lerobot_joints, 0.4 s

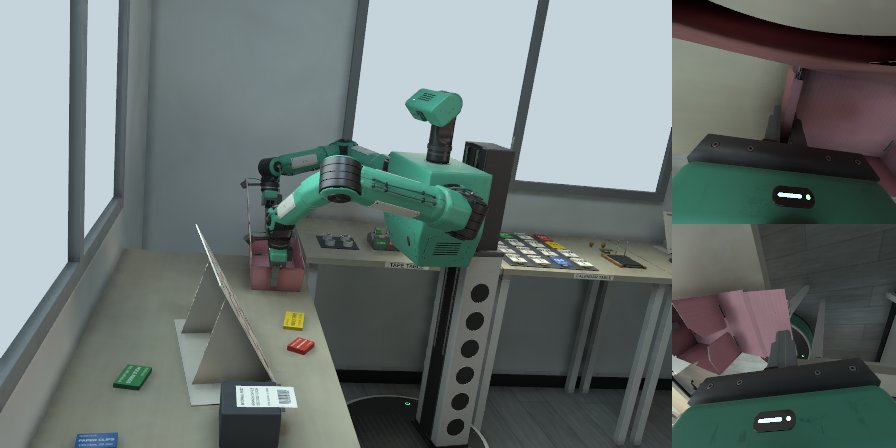R joints 95 84 -102 114 -77 73 -146, 471 -414 98, 3 32 -95, -11 -94 -32, 0. L joints 105 11 -123 101 103 -50 74, 518 -33 34, -1 -15 -99, -11 -98 15, 9. Torso joints 576. Base. Camera 941 1789 737, -30 -92 -26, -95 28 12
{"right_j1.pos": 95.2, "right_j2.pos": 83.6, "right_j3.pos": -101.8, "right_j4.pos": 113.7, "right_j5.pos": -76.7, "right_j6.pos": 73.2, "right_j7.pos": -146.2, "right_grip.pos": 0, "left_j1.pos": 105.5, "left_j2.pos": 11.2, "left_j3.pos": -123.1, "left_j4.pos": 101.0, "left_j5.pos": 103.3, "left_j6.pos": -49.8, "left_j7.pos": 74.2, "left_grip.pos": 8, "t1.pos": 576.5, "forward.pos": 0.0, "left.pos": 0.0, "turn_left.pos": 0.0}

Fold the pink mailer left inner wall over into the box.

{"right_j1.pos": 88.3, "right_j2.pos": 83.2, "right_j3.pos": -104.3, "right_j4.pos": 110.6, "right_j5.pos": -77.9, "right_j6.pos": 64.7, "right_j7.pos": -151.4, "right_grip.pos": 0, "left_j1.pos": 104.9, "left_j2.pos": 11.2, "left_j3.pos": -123.4, "left_j4.pos": 100.8, "left_j5.pos": 102.9, "left_j6.pos": -49.2, "left_j7.pos": 74.2, "left_grip.pos": 0, "t1.pos": 576.1, "forward.pos": 0.0, "left.pos": -0.1, "turn_left.pos": 0.0}
